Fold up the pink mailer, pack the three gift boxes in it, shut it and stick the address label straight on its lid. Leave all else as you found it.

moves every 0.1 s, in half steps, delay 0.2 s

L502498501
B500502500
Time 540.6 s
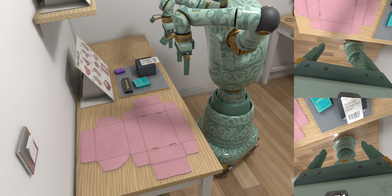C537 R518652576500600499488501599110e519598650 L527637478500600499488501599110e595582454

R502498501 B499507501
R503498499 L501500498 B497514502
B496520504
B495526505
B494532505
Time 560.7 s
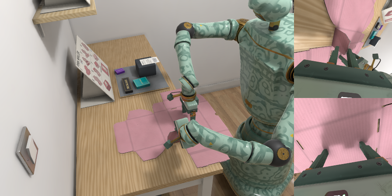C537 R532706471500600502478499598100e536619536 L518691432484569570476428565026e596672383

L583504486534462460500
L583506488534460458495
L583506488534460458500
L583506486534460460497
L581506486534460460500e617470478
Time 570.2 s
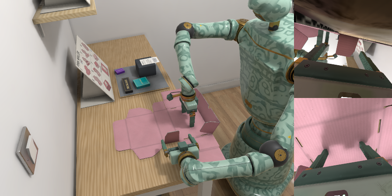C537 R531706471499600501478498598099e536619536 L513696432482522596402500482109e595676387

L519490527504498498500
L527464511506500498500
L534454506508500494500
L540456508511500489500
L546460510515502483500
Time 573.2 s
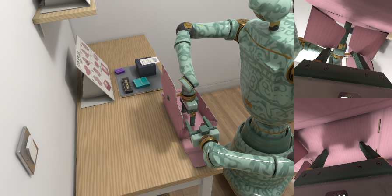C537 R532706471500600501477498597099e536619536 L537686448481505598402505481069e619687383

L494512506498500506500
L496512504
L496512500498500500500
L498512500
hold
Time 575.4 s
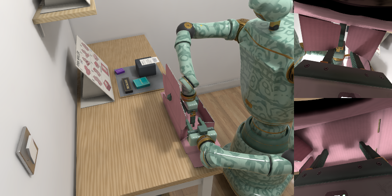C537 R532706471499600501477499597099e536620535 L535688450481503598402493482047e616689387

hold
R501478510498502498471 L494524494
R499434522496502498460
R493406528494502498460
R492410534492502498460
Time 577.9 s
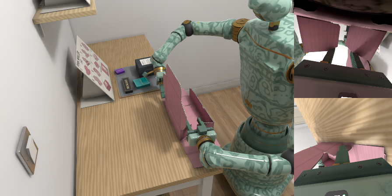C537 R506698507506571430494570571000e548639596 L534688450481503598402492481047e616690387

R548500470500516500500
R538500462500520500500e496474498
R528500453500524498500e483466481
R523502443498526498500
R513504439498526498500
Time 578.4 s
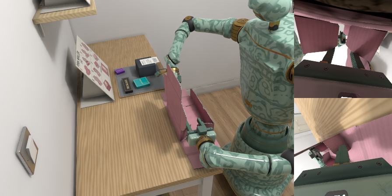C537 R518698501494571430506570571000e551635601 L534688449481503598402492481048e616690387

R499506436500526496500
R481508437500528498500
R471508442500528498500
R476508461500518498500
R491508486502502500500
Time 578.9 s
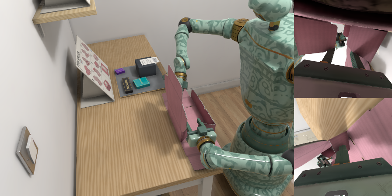C537 R518697487475570434524571566000e545633592 L533688448479504598403491479049e617690387

R504502530502482500500
R514492573502470500500
R515484593500466500500
R519486591500466500500e556492573
R529490590502462502500
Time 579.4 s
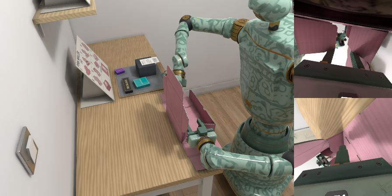C537 R519696495482571432518570569000e547631595 L533688448479503598403491479048e617690387

R545498592502458500500
R557502589500458500500
R564506581500460500500
R573512558502472498500
R579518530502484498500
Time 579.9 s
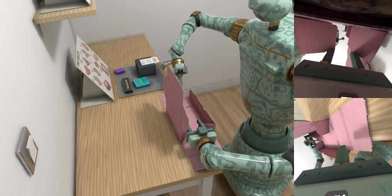C537 R531694519506571429493571570000e565633614 L533688448479503598403491479048e617690387

R564518493500492498500
R536512464
R508508452
R486506455
R468502466e457496470
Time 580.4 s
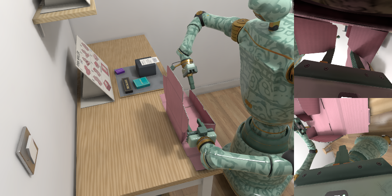C537 R546698520514571431486571569000e572635619 L533688448479503598403491479048e617690387

R453500478e463494472
R451500477
R453502470
R464502458500498500500
R474502453500496500500
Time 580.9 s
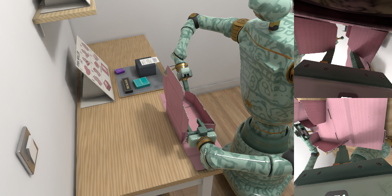C537 R537698511515571431486571569000e561635611 L533688448479503598403491479048e617689387

R489502447500496500500
R501500446500496500500
R515500449500494500500
R525500451498494502500e476492467
R536500460498494500500
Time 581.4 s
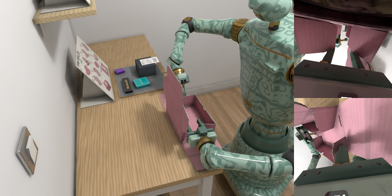C537 R533698497518571432483570569000e550636599 L533688448479503598403491479048e617689387

R544500468500494500500
R533500482500496500500
hold
hold
hold
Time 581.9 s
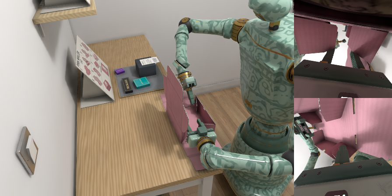C537 R542698489520571433480570568000e546634592 L533688448479503598402492479048e617689387

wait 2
R498504500
hold
R498502500
R498502500
hold
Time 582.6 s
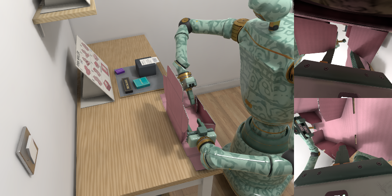C537 R541698489520571432480571568000e546634592 L533688448479503598403491479048e617689387

hold
L502524506496504494503
L502522506496504496500
L500522504496502500504
L500520504494502502500
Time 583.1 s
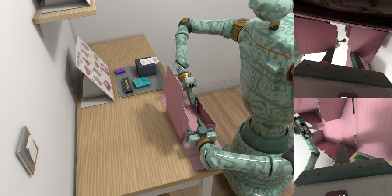C537 R541699489520571432480571568000e546634592 L533688448479503598402492480050e617689387

L500520502494502504500
hold
hold
hold
hold
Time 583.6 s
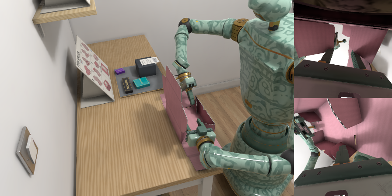C537 R541699489520571432480571568000e546634592 L533688449479504598403487480054e616690387

R473490529496504500500
R447480557492510498500
R452482572488514497500
R474492571482514497500
R502502572474516497500
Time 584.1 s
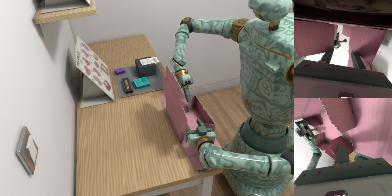C537 R536696495518569430483573566000e550635598 L533688449479504598403487480054e616690387

R522510571468518496500
R529514562470518496500
R528514549474514497500
R526514543478512497500
R519514529482508497500e545520520
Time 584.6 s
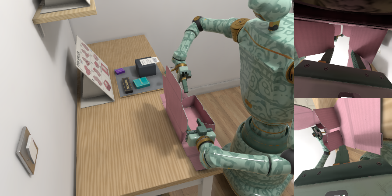C537 R537697514508549413494587549000e571642617 L533689449479504598403487480054e616690387

R511514515486506499500e537534512
R507516510490504499500e534536508
R508514508490504499500e532538504
R508514508490506499500e536542502
R505516510490506499500e540540502
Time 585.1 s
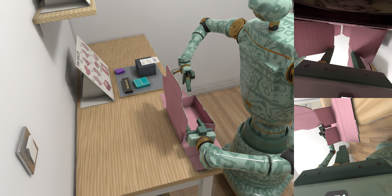C537 R542700521501534406499594534000e583648622 L533689449479504598403487480054e616690387

R505516510490506499500e536536500
R505516510490506499500e538538498
R509536510480510501500e565578483
R513562515468516500500e598618459
R511552513476514501500e580592460
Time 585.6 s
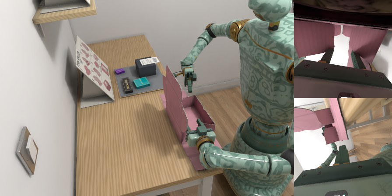C537 R544704524496525403501597525000e593658622 L533689449479504598403487480054e616690387

R506522504490508499500
R500504498498502500500
hold
R498500498
R472500491e487518485
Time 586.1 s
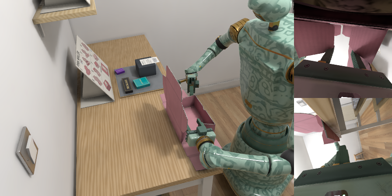C537 R546713527487509401501600509000e608676616 L533689449479504598403487480054e616690387

R443498481e472538469
R439484479500498500500e470536466
R453466484502496500500e475524475
R475448487502492500500e481508489
R493432486502488498532e478490505
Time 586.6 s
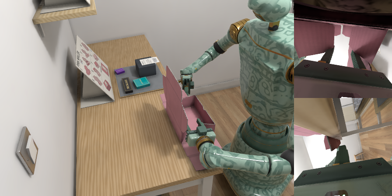C537 R537712524488508401501600508000e603682610 L533689449479504598403487480054e616690387

R503426476504482498500e465478512
R508428464504478500540
R511440450504478500528 L506522504496504494500
R513454439504478500520
R515466435504480500500
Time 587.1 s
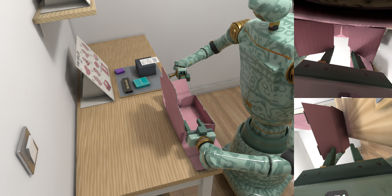C537 R534695518502512401500599512045e594679610 L533688449479504598403486480054e616690387

R515476437508484502500
R513484441514488503500
R511490446522490503503
R506496460536492508500 L502520498
R501502472549496513500
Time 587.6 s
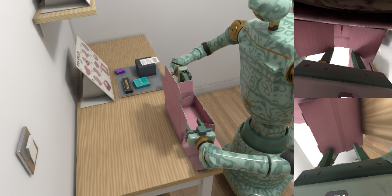C537 R538686501519520404497598520065e580679604 L533689449480505598403486481054e616690387

R497506480557500513500
R493512480561500513496
R489516481561500513500
R487520485563502513491
R487522489563502513500
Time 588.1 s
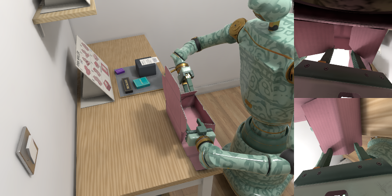C537 R539687493518563424486578561067e561667598 L533689449480505598403486481054e616690387

R484526491563500513491
R482532495561500513500
R482536499561500513490
R484544505550500511500e472474422
R486554507534500508488e489502447
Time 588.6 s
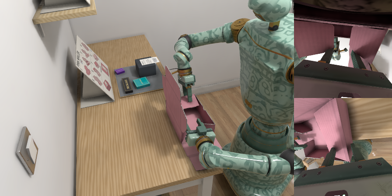C537 R535693491507596472478528593049e541652577 L533689449480505598403486481054e616690387

R494542508520500505500e497510474
R498518508508500502488
R497506510
R497506512502500498490
R495506512502502498490
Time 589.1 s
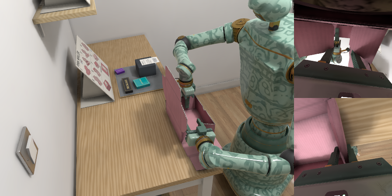C537 R532702493500600500477500597023e537649565 L533689449480504598403486481054e615690387

R495506512502502500491
R497506510502500500493
hold
R498510506
R498512506500500500497
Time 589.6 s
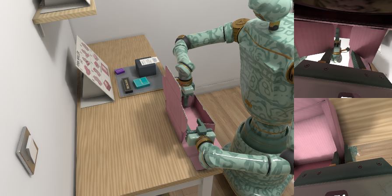C537 R531701494500600500478500597010e538649567 L533689449480504598403486481054e615690387

R498516508
R498520508
R498524508
R498528508
hold
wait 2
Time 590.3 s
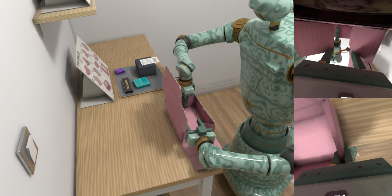C537 R531702494499600500477500597010e538649567 L533689449481504598403486481054e615690388

R498524508500502496495
hold
R498526508
hold
R498528508
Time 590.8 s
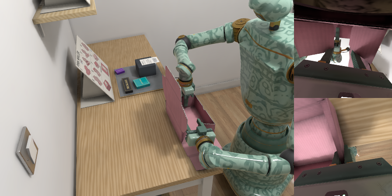C537 R531702494499600501477499597009e538649566 L533689449481504598403486481054e615690388

hold
hold
hold
hold
hold
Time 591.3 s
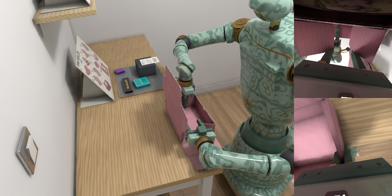C537 R531702494499600501477499597009e538649566 L533689449480504598403486481054e615690388

hold
hold
R496502500500500500500
hold
hold
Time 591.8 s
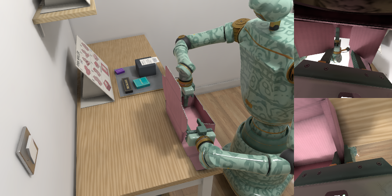C537 R531702494499600501477499597009e538650566 L533689449480504598403486481054e615690388

hold
hold
R498500500500500500500
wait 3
R500500498500500500507
hold
R500506500
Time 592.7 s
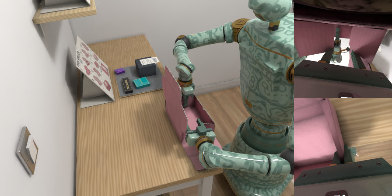C537 R531702494499600501477498597009e537649566 L533689449480505598403486481054e616690387

R502518504498502498500
R502528506498502496500
R502530506498502496500 L502520496
L502522496
hold
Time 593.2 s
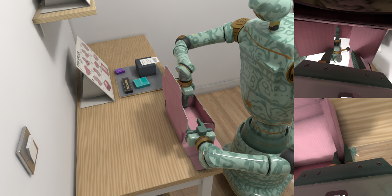C537 R531703494499600501477499597009e538650566 L533689449480504598403486481054e615690388

R500518504
hold
L502520496
hold
hold
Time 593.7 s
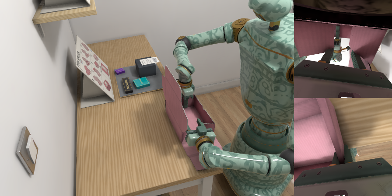C537 R531704494500600501477499597009e538651566 L533689449480504598403486481054e615690388

R500512504498502498490 L507500488496498496500
R500510502498500496500 L515482477494498500489
L531478447492496510500
R502508502 L546484424487494519488
L555492413485494523500
L557496413483494527489
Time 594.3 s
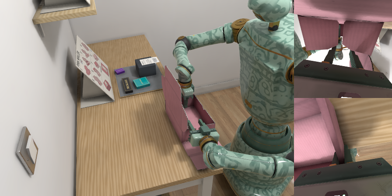C537 R531704494500600500476500597009e538651567 L536686443478508597404482480043e620687382

L558504423480492535500e581486480
L557512437480490541491
L559522451477490549500
L560530463475490555496
L561538475475488561500
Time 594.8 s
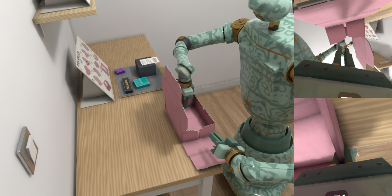C537 R531704494500600500476500597009e538651567 L552685422466516593415451478011e642682375

L561546483473488567495e582552586
L553558489471492565500e559554595
L544572492469496560500e533546590
L532590496469500557500e510542579
L522598499469504551500e491536564
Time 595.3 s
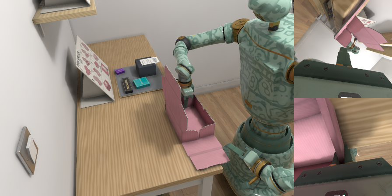C537 R531704494500600500477500597009e538651567 L568696415449513585459409489000e664692392

L510564503480504531500
L504524502492502510500
hold
hold
hold
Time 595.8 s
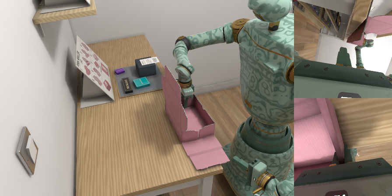C537 R531704495500600500477500597009e538651567 L573713414446510583494401508000e664699405

hold
L498500500
L496502500
hold
L500500502
hold
